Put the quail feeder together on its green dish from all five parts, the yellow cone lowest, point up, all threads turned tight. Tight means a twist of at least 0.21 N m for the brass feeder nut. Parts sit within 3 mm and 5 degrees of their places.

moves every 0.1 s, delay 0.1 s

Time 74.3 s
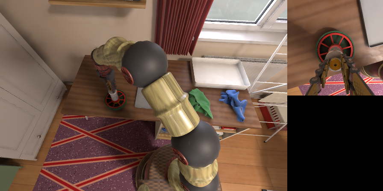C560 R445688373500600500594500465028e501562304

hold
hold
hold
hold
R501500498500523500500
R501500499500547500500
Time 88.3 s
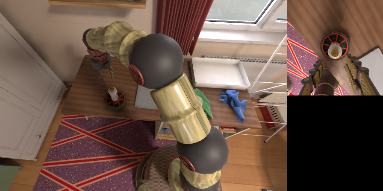C560 R445663373500600500562500578051e507553297

hold
hold
hold
hold
hold
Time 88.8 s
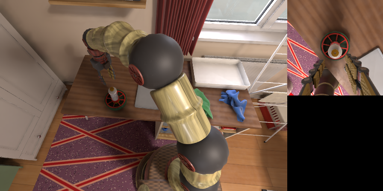C560 R445663373500600500562500578052e507553297

hold
hold
hold
hold
hold
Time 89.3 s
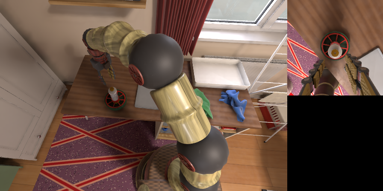C560 R445663373500600500562500578052e507553297

done
